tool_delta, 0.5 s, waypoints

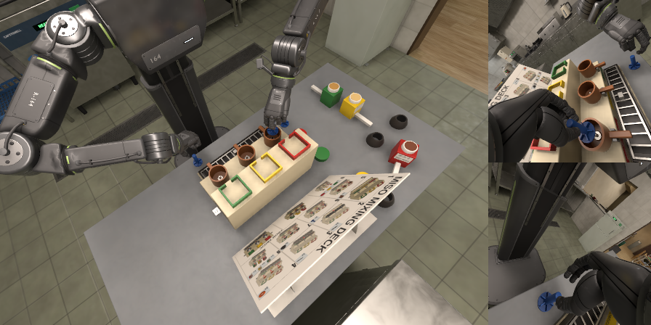R -255 664 420, 0 100 1, 37 -1 93, 31, tips 13 17 104, 20 61 105, 5 61 105, -8 34 56, -18 33 50. L 30 564 437, 2 100 3, 37 -3 93, 6, tips 13 -28 104, 21 -47 105, 5 -46 105, -9 -36 47, -18 -35 43. Base. Camera 750, -9 88 47, 99 10 0

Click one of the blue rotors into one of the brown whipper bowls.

R499502500500500500499t500500500i500500500m500500500r500500500l500500499 L500500504501500500494t502489497i498507498m500504498r500500500l500500500 B500500500
